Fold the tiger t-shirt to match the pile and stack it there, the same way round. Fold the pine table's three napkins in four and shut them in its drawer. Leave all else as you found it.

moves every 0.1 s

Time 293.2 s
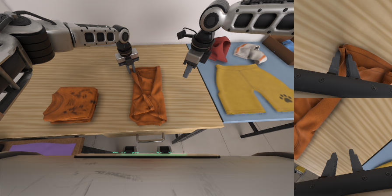C557 R548583337500600501557500582031e605517294 L479608367510599504594490533012e431531311 E500558

L502502501
L502502500499500500494
L503502500499500500494
L503503501
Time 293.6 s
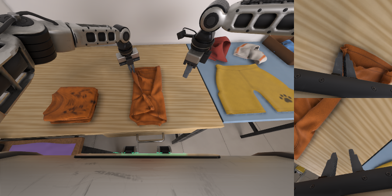C557 R548583337500600501557500582031e605517294 L480608368510599503594489533004e432532312 E500558

hold
hold
hold
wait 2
L502499500501502503500
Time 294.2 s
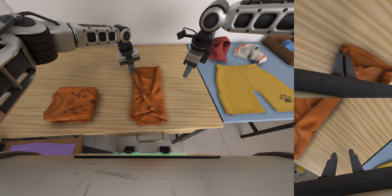C557 R548583337500600501557500582031e605517294 L480608368510599503594490533004e433532312 E500558

L503495501502503505500
L505493502503503506500
L505492502503503506500
L505491501503504507500
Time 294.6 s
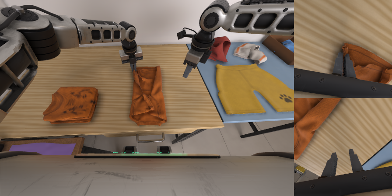C557 R548583337500600501557500582031e605517294 L482605369501600507596497528004e436529312 E500558

L505490502503504508500
L506491502503504508500
L505491502504505508500
L505491503504505508500
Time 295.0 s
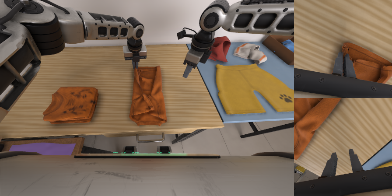C557 R548583337500600501557500582031e605517294 L485601369489599513597508521004e442526313 E500558

L506493502504504509500
L506497502504504509500
L506501502504505509500e519497500
L506504503504505508500
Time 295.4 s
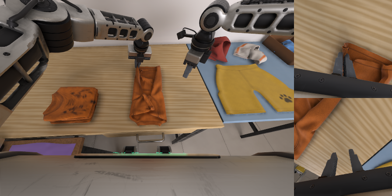C557 R548583337500600501557500582031e605517294 L487600370477595520597520515004e449524313 E500558

L507505502503505508500
L506506501503504508500
L505506502504504508500
L505505502504504507500
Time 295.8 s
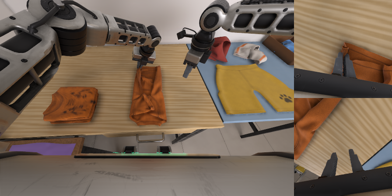C557 R548583337500600501557500582031e605517294 L490603371468591527595531510004e456526312 E500558

L505505502503504507500
L505505502503503506500
L504504501502503505500
L502502501501502503500
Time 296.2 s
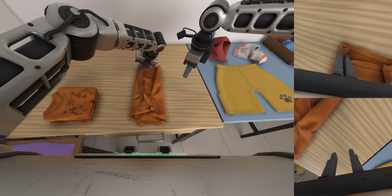C557 R548583337500600501557500582031e605517294 L492604372462587531592538507004e462528311 E500558

hold
hold
hold
L498502500500500501500
L496503499500499503500e500509500
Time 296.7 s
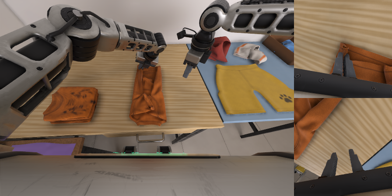C557 R548583337500600501557500582031e605517294 L491605372460586532592539507004e463529311 E500558

L496504499499499504500
L496503500499499503500
L497502500499500503500
L497502500499500503500
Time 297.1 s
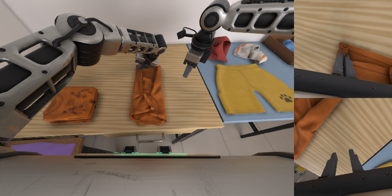C557 R548583337500600501557500582031e605517294 L490606372456585530589544507004e464532311 E500558

L498501500500499503500
L498501500500499503505e503506498
Le501506499
L500500499500500501508
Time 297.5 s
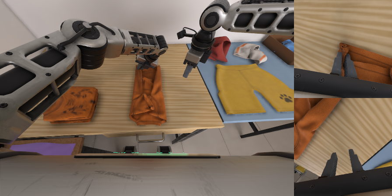C557 R548583337500600501557500582031e605517294 L489605372453583529588547508016e465534310 E500558

L500499499
L502500500500500500508
L502499500
L503499499
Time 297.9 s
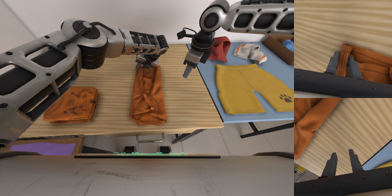C557 R548583337500600501557500582031e605517294 L490605371452583529588547508024e466534310 E500558

L505497498
L506494498
L507492498
L508492498
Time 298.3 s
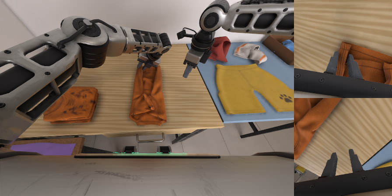C557 R548583337500600501557500582031e605517294 L492602370453583529588547508024e467533310 E500558

L508491498
L507489498
L507488498
L507489498
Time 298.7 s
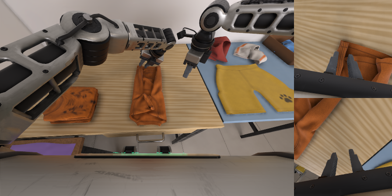C557 R548583337500600501557500582031e605517294 L496598370453583530588547508024e469530309 E500558

L505490499
L503491499499501500503
L502493499497504497500
L502496499496508494504
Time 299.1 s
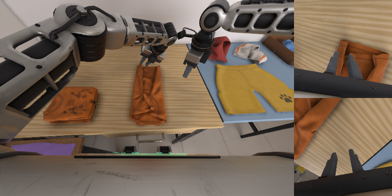C557 R548583337500600501557500582031e605517294 L497594369456585529589545503024e468528310 E500558

R500500500 L501497499495511492500
L500497498495511492504
L499497498495511492500
L499497498495511492500
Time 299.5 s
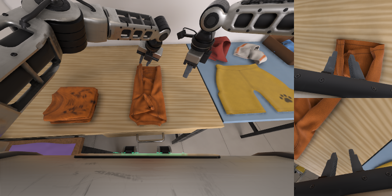C557 R548583337500600501557500582031e605517294 L497593368472592529593533484030e457524312 E500558

L498497498494510492500
L497498498494510493504
L495498498495511493500e477495500
L495498498495511492500
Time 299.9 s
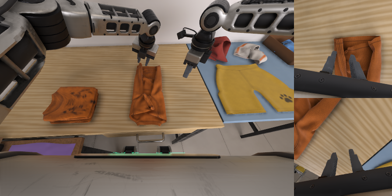C557 R548583337500600501557500582031e605516294 L495592367487596524592521467034e447522313 E500558

L493497498495511492500
L492498498494511492504
L492498498494510492500
L491499497495510493500
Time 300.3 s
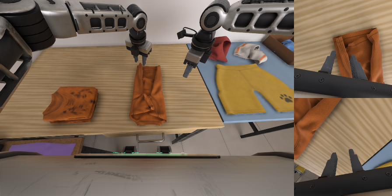C557 R548583337500600501557500582031e605517294 L492590367502598517587507451038e437523312 E500558

L489499497495511493500
L487499498495511492504
L486499498495511492500
L486499497494511492500
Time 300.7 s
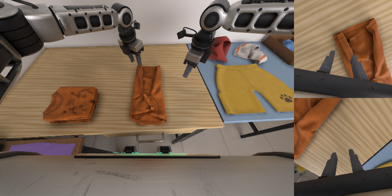C557 R548583337500600501557500582031e605517294 L486590365516598508577493437042e428526311 E500558

L484499497494510493500
L484499497495509493500
L490500498497506495500
L497500500499502498503
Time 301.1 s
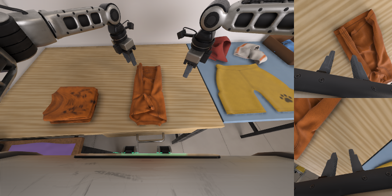C557 R548583337500600501557500582031e605517294 L481590364525597500569482430043e422529309 E500558

L500500500
hold
hold
hold
R494503507500497501500 L501502502501505502500
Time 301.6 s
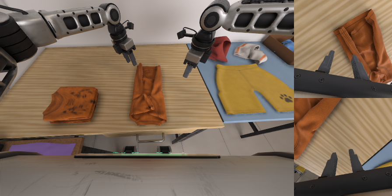C557 R548583337500600501557500582031e605517294 L481590364525597500569482430045e422529309 E500558

R489506514500493501500 L503504504501509502500
R487508517500492501500 L504506504501510502500
R487508517500492501503 L503505504502510502500
R487507517501492501500 L503504505502510502500e511500503
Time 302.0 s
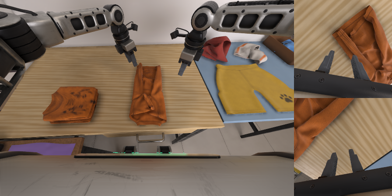C557 R543586344498600500547501588033e599519299 L482591366522598499559486420045e426530310 E500558

R487507516501492501500 L504505505502510502497e512499503
R487507516501492501500 L504505505502510502500
R487508516500492501500 L503505504502510502500
R487508517500492501500 L503505504502510502500
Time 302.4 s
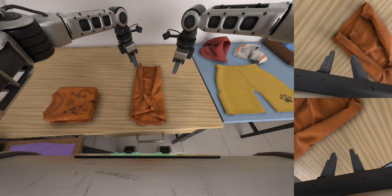C557 R537590351497600500536501593034e592522304 L484594368518598498546490412042e431530311 E500558

R487507517501492501500 L503504505502510502500
R487507516501492502503 L504504504501510502500
R487507516501492502500 L503505504501510502500
R487507516501492501500 L504505505502510502500
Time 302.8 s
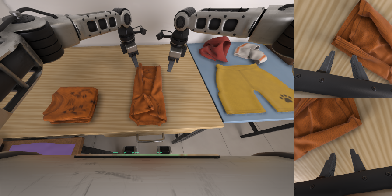C557 R532593358494600500524501597037e584525307 L485596370515599498532493406042e437532312 E500558

R487507517501493501500 L503505505502510502500
R487508516501493501500 L503504505502510502500
R487507516501492501500 L503504505502510502500
R487507516500492501503 L503504505502510502500
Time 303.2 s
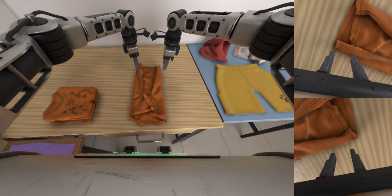C557 R526596365493600500513500599037e575529310 L487598372512599499517496402042e442533313 E500558

R487507517500492501500 L504505504502510502497
R487508517501492501500 L503505504502510502500
R488507516501493501500 L503505504502510502500
R492504510501495500500 L502503503
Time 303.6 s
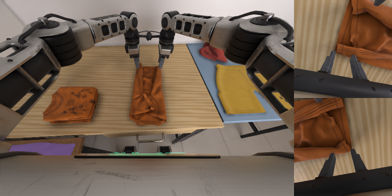C557 R520599373491600499501501600040e562533312 L488600374509600500502500400039e447534313 E500558

R497501503501498500500
L500499500500500500500
hold
hold
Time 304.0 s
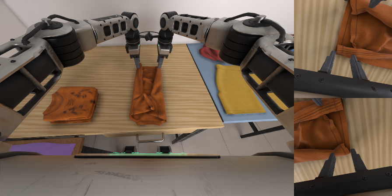C557 R520599373491600500499500600040e561533312 L489600374509600500501500400039e448535312 E500558

hold
R500505500 L500505500
R499509499499500500500 L501509499499500500500
R499511498498500500500 L501511498498500500500
R499509498498500500500 L501510498498500500500
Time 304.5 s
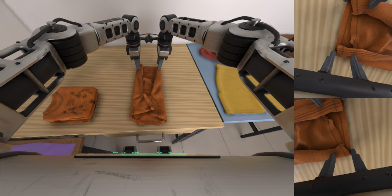C557 R520603373491600499499501600040e559535312 L489603374509600498501498400039e450536312 E500558

R499508499 L501508498
R499507500499500500500 L501507499499500500500
R500506500 L500506500
R500505499499500500500 L500505500
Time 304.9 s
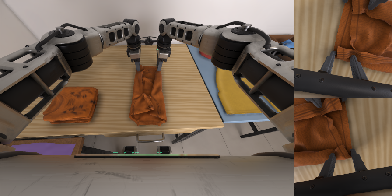C557 R519606373491600497499503600040e557537312 L489606373509600497501496400039e453538312 E500558

R500504500 L500504500
R500504500 L500504500
R500503500 L500504500
R500503500
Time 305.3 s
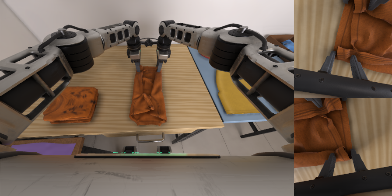C557 R519607373491600496499504600040e556538312 L489607374509600497501497400039e453539312 E500558

hold
hold
R500502501500500500496 L500504500500500500497
hold
R500502500 L500503500
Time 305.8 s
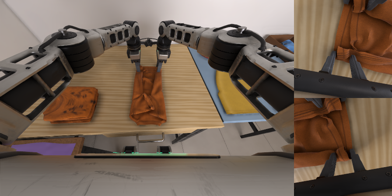C557 R519607373491600496499504600036e556538312 L489607374509599496501496400036e453539312 E500558

hold
hold
R500502500500500500497 L500503500500500501496
R501502500500500500497
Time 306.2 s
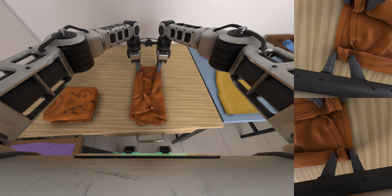C557 R519607373491600496499504600033e556538312 L489607373509600496501496400032e454539312 E500558

R501502500500500500495 L500503500500500500496
L500503499
R500502499501500500496 L500504499500500500496
Re506495501 L500503499
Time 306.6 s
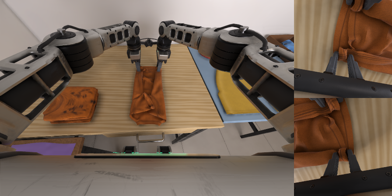C557 R519607372491600497499503600024e557538312 L489607373509599496501496400025e453539312 E500558

R500502499500500500496 L499503499501500501496
R500502498 L499504498
R500502498500500500496 L499504498500500500495
R500502498 L500504498
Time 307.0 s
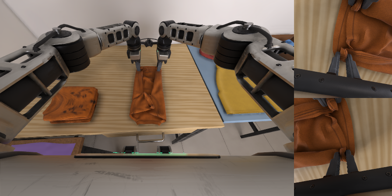C557 R519607372491600497499503600017e558536312 L489607372509600497501497400017e450539312 E500558

R500502498500500500496 L500504498500500500496
R501502497 L499504497e496497502
R501502497499500500494 L499504497500500500493
R500502497499500500494 L500504496499500500493
